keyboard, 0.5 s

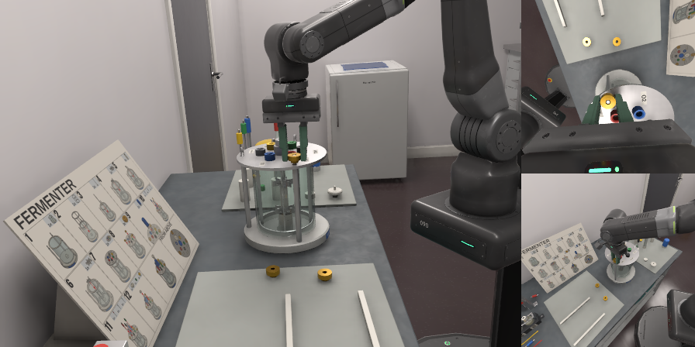R 47 290 949, 0 100 0, -98 0 18, 27. Base. Camera 512, -3 32 95, 100 8 0

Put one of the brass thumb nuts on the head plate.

> e25 x5
